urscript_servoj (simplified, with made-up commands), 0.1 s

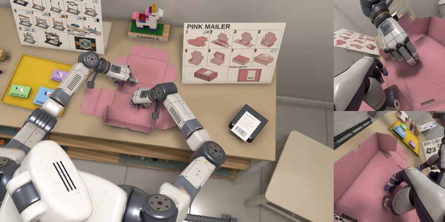R joints 46 23 -65 74 83 -58 -57, 527 -28 15, 1 2 -100, 0 100 2, 13, tips 15 36 121, 23 63 123, 6 66 124, -10 41 64, -21 39 58. L joints 40 12 -29 57 74 -73 -74, 605 57 47, 3 -22 -98, -11 97 -22, 25, tips 18 -19 107, 16 -74 107, 6 -44 74, -10 -41 66, -22 -40 59. Torso joints 753. Base. Camera 48 -254 1330, 34 8 -94, 23 -97 0
right: servoj([0.8039, 0.4099, -1.1333, 1.2865, 1.4404, -1.0180, -1.0017])
right: rq_move(221)
right: set_thumb([0.015, 0.036, 0.121])
right: set_index([0.023, 0.063, 0.123])
right: set_middle([0.006, 0.066, 0.124])
right: set_ring([-0.010, 0.041, 0.064])
right: set_little([-0.021, 0.039, 0.058])
left: servoj([0.6990, 0.2126, -0.5145, 1.0033, 1.2977, -1.2668, -1.2943])
left: rq_move(190)
left: set_thumb([0.018, -0.019, 0.107])
left: set_index([0.016, -0.074, 0.107])
left: set_middle([0.006, -0.044, 0.074])
left: set_ring([-0.010, -0.041, 0.066])
left: set_little([-0.022, -0.040, 0.059])
set_torso([0.753])
set_base([0.000, 0.000, 0.0000])

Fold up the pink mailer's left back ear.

right: servoj([0.7892, 0.3936, -1.1433, 1.2305, 1.4360, -1.0074, -1.0387])
right: rq_move(181)
right: set_thumb([0.015, 0.026, 0.124])
right: set_index([0.023, 0.069, 0.126])
right: set_middle([0.007, 0.069, 0.125])
right: set_ring([-0.010, 0.041, 0.065])
right: set_little([-0.021, 0.039, 0.057])
left: servoj([0.7125, 0.1587, -0.5168, 0.8965, 1.3021, -1.2261, -1.3590])
left: rq_move(185)
left: set_thumb([0.017, -0.017, 0.108])
set_torso([0.752])
set_base([0.000, 0.000, 0.0002])
